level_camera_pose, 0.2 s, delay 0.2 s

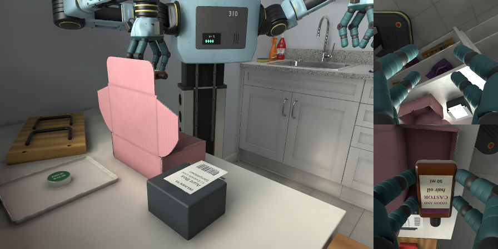R -104 92 718, 0 100 0, 66 1 75, 40, tips 19 -28 131, 19 29 131, -19 28 131, -19 -29 131. L 455 18 705, 0 100 0, 24 0 -97, 39, tips 19 28 131, 19 -28 131, -19 -28 131, -19 28 131. Base. Camera 348, 0 33 94, 100 0 0
R474523429500600500566501575040t500500500i500500500m500500500r500500500 L614504426500600500524500403039t500500500i500500500m500500500r500500500 B500500500

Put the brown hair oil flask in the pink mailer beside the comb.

R469551427500600500571500570026t500513497i500480495m500482495r500520495 L614504426500600500524500403040t500500499
